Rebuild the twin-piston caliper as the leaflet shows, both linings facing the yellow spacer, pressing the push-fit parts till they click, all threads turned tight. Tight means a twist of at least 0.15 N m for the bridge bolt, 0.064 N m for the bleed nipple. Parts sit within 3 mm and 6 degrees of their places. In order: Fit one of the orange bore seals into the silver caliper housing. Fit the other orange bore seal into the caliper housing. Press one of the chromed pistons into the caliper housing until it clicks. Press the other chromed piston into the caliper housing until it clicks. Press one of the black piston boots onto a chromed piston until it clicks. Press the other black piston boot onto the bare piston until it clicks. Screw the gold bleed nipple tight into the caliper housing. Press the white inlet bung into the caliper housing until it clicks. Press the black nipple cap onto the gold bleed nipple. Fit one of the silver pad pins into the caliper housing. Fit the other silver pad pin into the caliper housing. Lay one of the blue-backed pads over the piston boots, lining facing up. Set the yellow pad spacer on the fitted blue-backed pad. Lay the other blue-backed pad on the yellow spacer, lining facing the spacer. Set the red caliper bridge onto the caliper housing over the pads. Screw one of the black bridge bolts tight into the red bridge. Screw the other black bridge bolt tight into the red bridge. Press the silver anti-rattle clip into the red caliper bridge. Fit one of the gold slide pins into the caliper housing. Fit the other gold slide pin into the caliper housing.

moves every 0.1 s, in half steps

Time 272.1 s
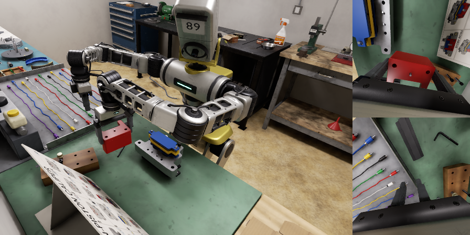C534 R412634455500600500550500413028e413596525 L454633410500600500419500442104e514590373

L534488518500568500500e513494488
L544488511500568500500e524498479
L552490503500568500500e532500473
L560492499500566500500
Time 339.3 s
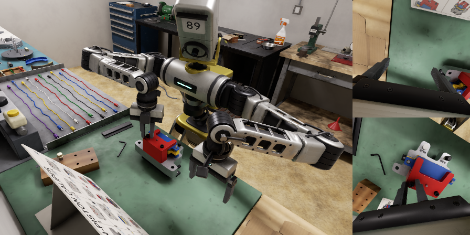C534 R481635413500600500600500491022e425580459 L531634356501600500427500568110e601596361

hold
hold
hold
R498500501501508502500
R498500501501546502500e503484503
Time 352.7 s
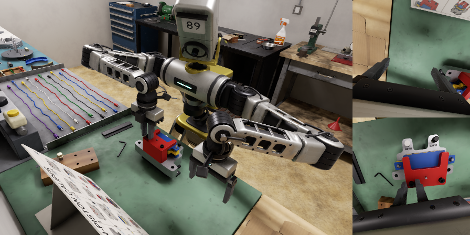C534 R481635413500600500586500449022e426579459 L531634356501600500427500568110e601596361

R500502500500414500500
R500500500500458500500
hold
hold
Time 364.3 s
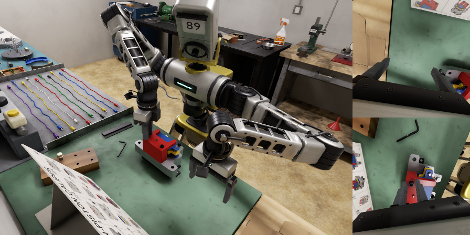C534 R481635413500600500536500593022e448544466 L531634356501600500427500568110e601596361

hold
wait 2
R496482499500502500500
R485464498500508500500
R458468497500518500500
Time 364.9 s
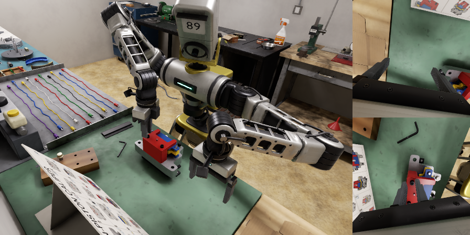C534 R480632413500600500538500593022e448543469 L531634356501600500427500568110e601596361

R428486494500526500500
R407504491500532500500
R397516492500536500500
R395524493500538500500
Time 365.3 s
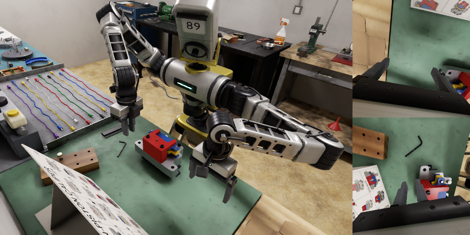C534 R462631412500600500558500581022e441545474 L531634356500600500427500568110e601596361

R395528493500538500500
R395528493501538502500
R394526491501536502508e464534503
R396526490501536502500e448552507
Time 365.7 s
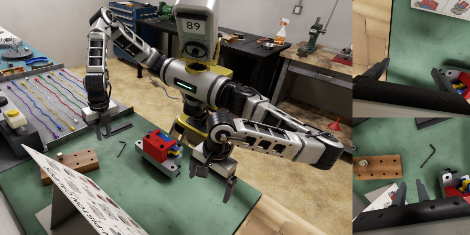C534 R439637410500600500579500562030e433551475 L531634356500600500427500568110e601596361

R395528493500538500500e440566509
R395528493500538500500e447568510
R396526490499538502500e461560502
R396526490499538502500e470558496
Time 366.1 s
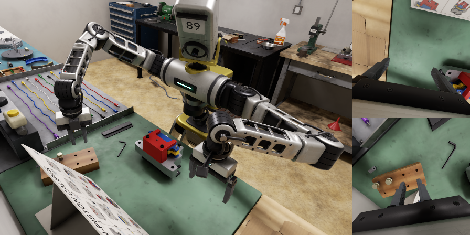C534 R419642409501600500591499540030e422565477 L531634356500600500427500568110e601596361

R396528490500536500500e480554487
R397530492500536500500e484556479
R399532492501536502500e489562474
R407542491501534502500
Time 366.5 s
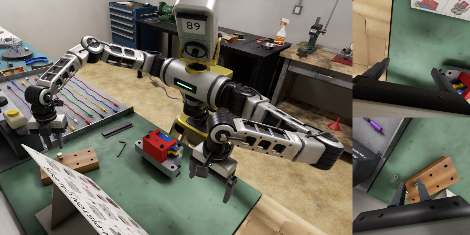C534 R394649407500600500599500510030e418578472 L531634356501600500427500568110e601597361

R421552492498530501500
R451554494499520502500
R479548497499510502500
R495530497
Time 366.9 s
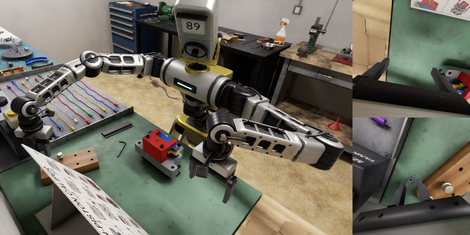C534 R382660406500600500600500494030e419589466 L531634356501600500427500568110e601597361

R499510498500502500500
hold
hold
hold
hold
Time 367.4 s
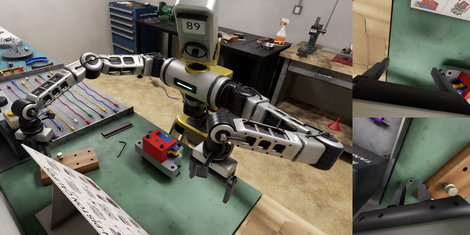C534 R382661406500600500600500493030e419590466 L531634356501600500427500568110e601597361

R499512498500496500500
R499522498500494500500
R499522498
R500516500
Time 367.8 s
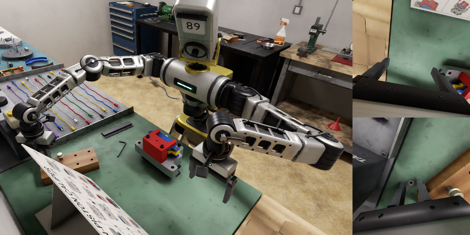C534 R382665406500600500600500496030e419592465 L531634356501600500427500568110e601597361

R500512500
R498512501
hold
hold
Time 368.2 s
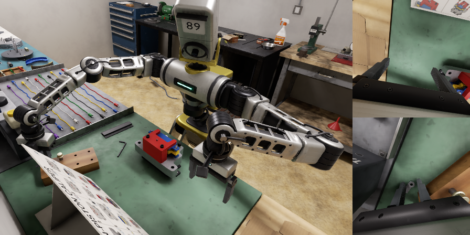C534 R382667406500600500600500496030e419593464 L531634356501600500427500568110e601597361

hold
R502500499500500500478
hold
hold
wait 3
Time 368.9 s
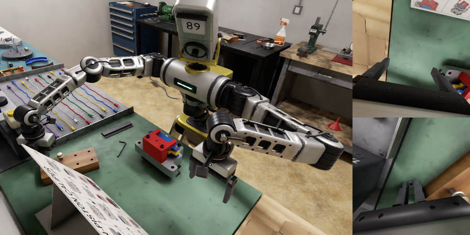C534 R382667406500600500600500496015e419593464 L531634356501600500427500568110e601597361

R502470501500488500500
R509438502500476500500
R525414502500460500500
R546410500500446500500
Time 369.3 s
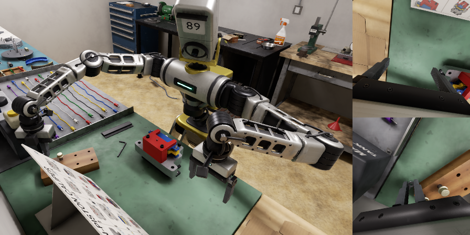C534 R385656406500600500599500513015e418586468 L531634356501600500427500568110e601597361

R561414503500436500500
R573426503500432500500
R579440502502430499500
R583448503502430499500
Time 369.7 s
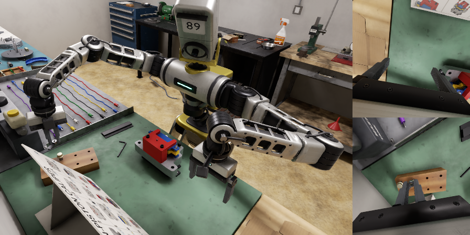C534 R399640406499600500581501559015e419574475 L531634356501600500427500568110e601597361

R583456503501430498500
R583462503499430498500e508470514
R585470502499430498500
R587472502500430500500
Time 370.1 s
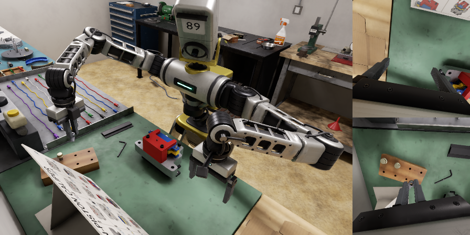C534 R418631407500600500540500592015e420568479 L531634356501600500427500568110e601597361

R588476504500432500500
R588478504502432499500
R588480504502430499500
R589482501499430498500
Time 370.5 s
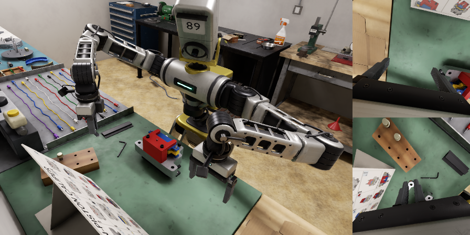C534 R437626408499600500489499599015e422565478 L531634356501600500427500568110e601597361

R589484501499430498500
R588486504500430500500
R588486504500432500500e520486474
R590488503502432499500
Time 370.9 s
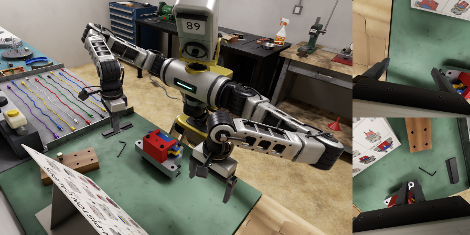C534 R456623408499600500441500581015e425562473 L531634356501600500427500568110e601597361

R590490503501430498500
R587494502499430498500
R587498502500430500500
R588504504500432500500
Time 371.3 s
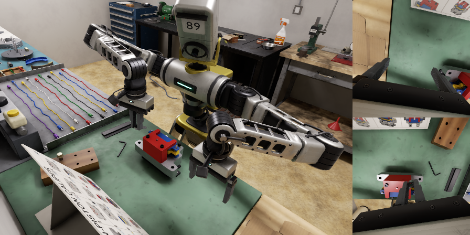C534 R472621409500600500411500546015e431562465 L531634356501600500427501568110e601597361

R583516503500436500500
R571528502499442498500
R546540502499460498500
R521544501499478498500
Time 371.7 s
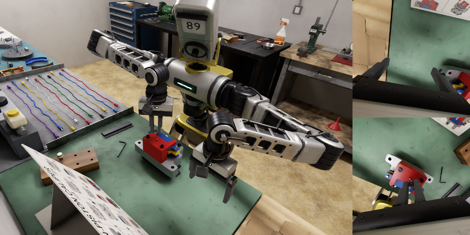C534 R490627409500600500400500500015e435565456 L531634356501600500427500568110e601597361

R504530501
R500512500500498500500
hold
hold
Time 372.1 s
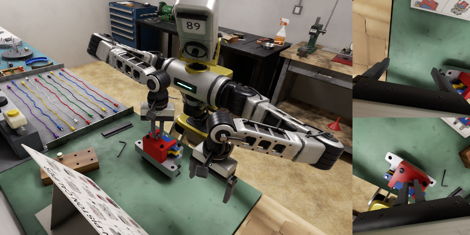C534 R490631409500600500400500496015e435567455 L531634356501600500427500568110e601596361

hold
hold
R500506500
R502512499500502500500
R502514499
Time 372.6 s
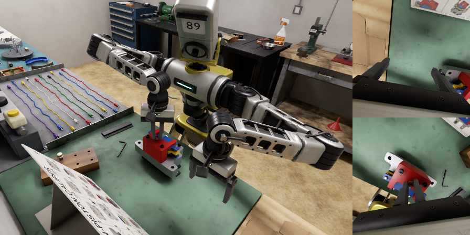C534 R490632409500600500400500497015e435567455 L531634356501600500427500568110e601597361

R500510500
R500510500
R500510500
hold
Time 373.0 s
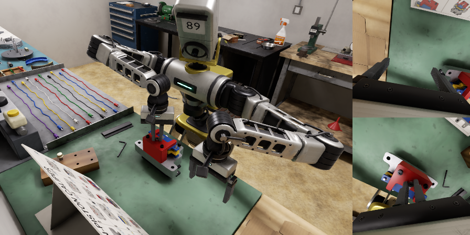C534 R490635409500600500400500497015e435568454 L531634356501600500427500568110e601596361

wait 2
R501512498
R501520498
hold
R501520498e501502498
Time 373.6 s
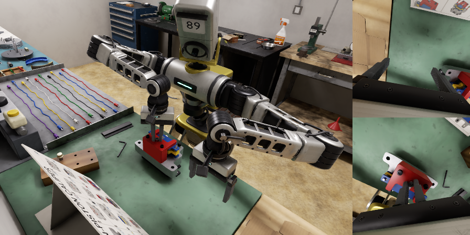C534 R490635409499600499400499497015e435568454 L531634357501600500427501568110e601596361

hold
hold
R501508498
R501500498
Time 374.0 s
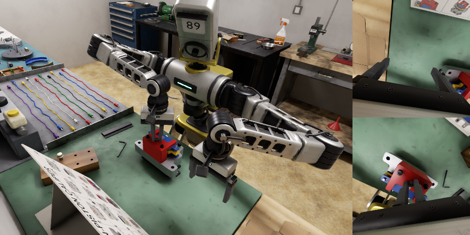C534 R490635409499600500400499497015e435567454 L531634356501600500427501568110e601597361

R501498498
R501496498
hold
hold
R501496498500500500510
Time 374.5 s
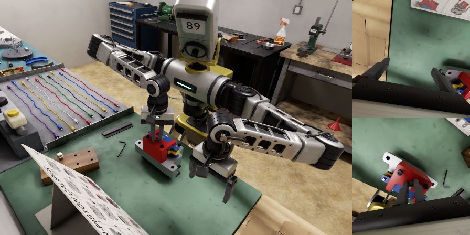C534 R490635409499600500400499497015e435568454 L531634356501600500427500568110e601597361

hold
hold
hold
hold
hold
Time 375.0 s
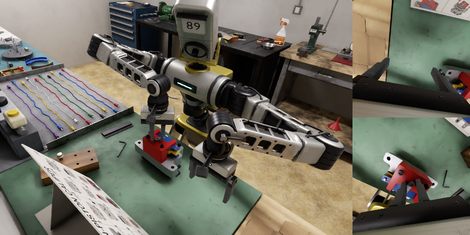C534 R490634409499600500400499497025e436567454 L531634356501600500427500568110e601596361

R494484500
R483470498
R453470496
R424480493
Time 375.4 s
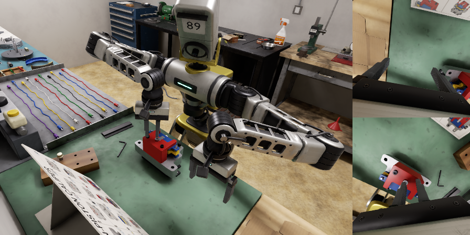C534 R486630409499600500400499497025e433566457 L531634356500600500427500568110e601596361

R403490492500502500500
R395498493
R394504491
R394508491500502500500
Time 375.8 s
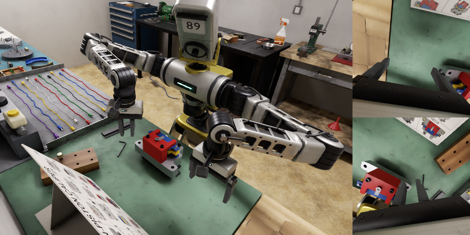C534 R461629407500600500400500498025e424570467 L531634356500600500427500568110e601596361

R394508491
R394510491500502500507
R394512491
R394512491
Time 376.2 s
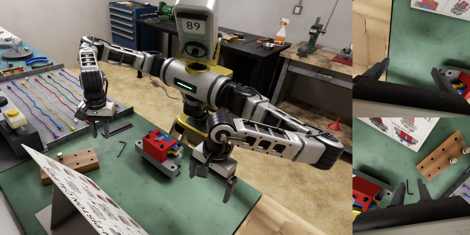C534 R438631405500600500400500499032e419575474 L531634356500600500427500568110e601596361

R394514491e489516513
R396516490e493514506
R396520490501502502500e496516499
R399524492
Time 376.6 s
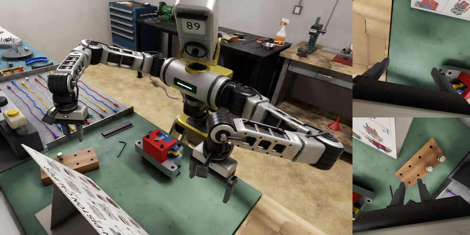C534 R416635403500600500400500500032e417579475 L531634356501600500427500568110e601597361

R407530491
R419536492
R449540495
R479540497500502500500
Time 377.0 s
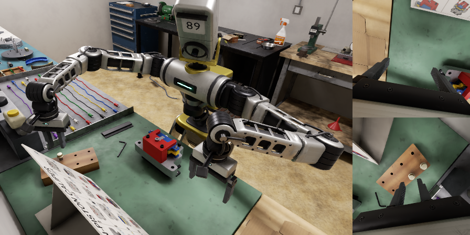C534 R401643402500600500400500500032e417585472 L531634356501600500427500568110e601596361

R496526499
hold
hold
hold
R502516499
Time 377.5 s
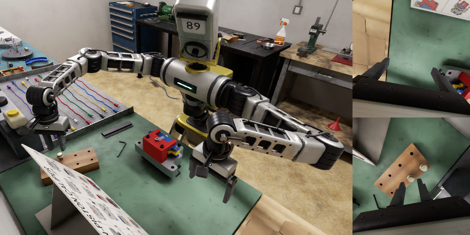C534 R401645402500600500400500501032e416586472 L531634356501600500427500568110e601596361

R502532499
R502532499
R500520500
R500512500
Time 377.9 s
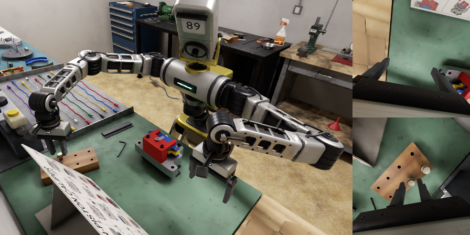C534 R401651402500600500400500501032e416589472 L531634356501600500427500568110e601596361

R500512500
hold
hold
R500500500500500500478
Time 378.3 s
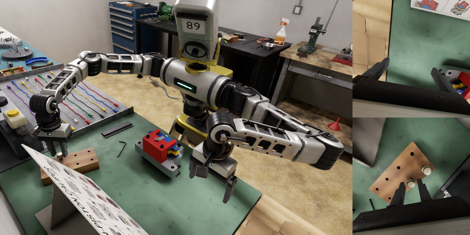C534 R401652402500600500400500501032e416590472 L531634356501600500427500568110e601596361

hold
hold
hold
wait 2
R500470500
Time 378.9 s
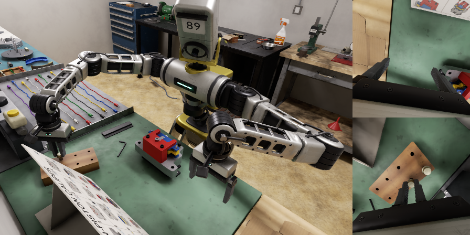C534 R401652402500600500400500501017e416590472 L531634356501600500427500568110e601596361

R501436498
R513414495
R528412488500498500500
R554424477
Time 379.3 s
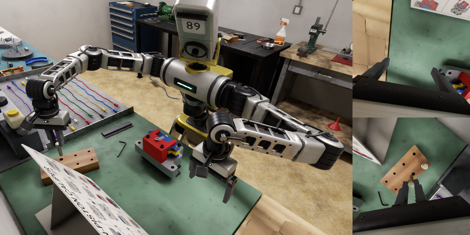C534 R404636400500600500400500501017e418583471 L531634356501600500427500568110e601596361

R577438469
R593456467
R600470470500498500500e526472473
R604482472
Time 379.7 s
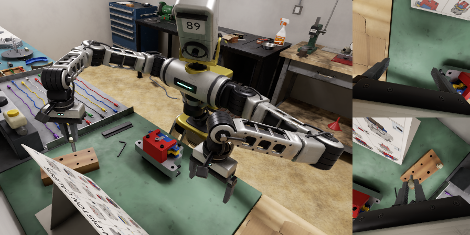C534 R423626394500600500400500500017e423576466 L531634356501600500427501568110e601597361

R607488474
R607492476
R608496480499498498500
R610500486
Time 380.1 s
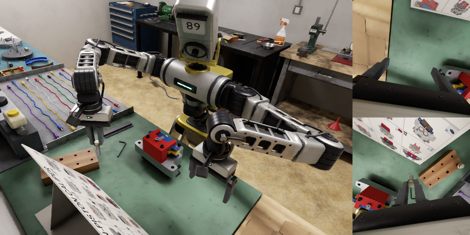C534 R446624389500600500400500499017e429573458 L531634356501600500427500568110e601597361

R609502490
R610504494500498500500
R611504498
R611506504
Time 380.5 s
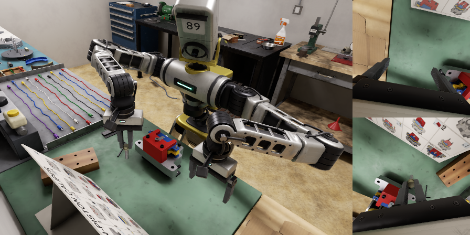C534 R467625387500600500400500497017e437571451 L531634356501600500427501568110e601597361

R609508506
R608512509e548488469
R607516513500498500500e550490470
R599522515e547496473
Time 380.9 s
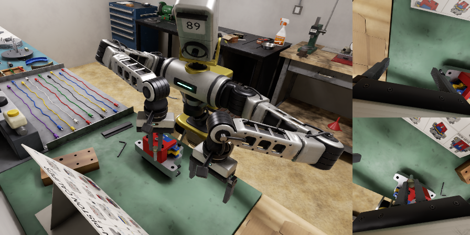C534 R493628389500600500400500497017e447569444 L531634356501600500427500568110e601596361

R585528517499498498500
R553534511
R522538505
R504526501
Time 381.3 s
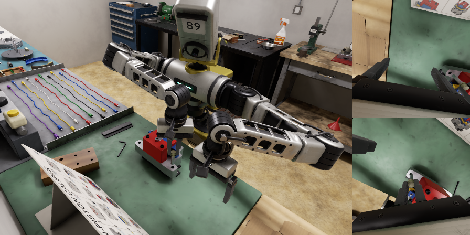C534 R506635391500600500400500496017e453571440 L531634356501600500427500568110e601597361

hold
hold
hold
R500504500
